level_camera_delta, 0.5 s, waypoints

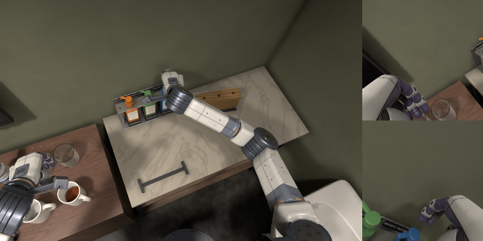R 9 833 541, -3 97 25, -16 -25 96, 64, tips 15 9 124, 24 86 125, 6 90 125, -10 40 66, -22 39 60. L -308 707 171, 7 99 11, 39 7 -92, 24, tips 15 -27 124, 21 -66 126, 4 -66 125, -13 -67 121, -28 -69 110. Camera 1055, 7 90 44, 100 -8 0

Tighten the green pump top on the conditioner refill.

R476496498496491499480t500509500i500492500m500489500r500500500l500500500 L500500500500500500499t500500500i500500500l500500500
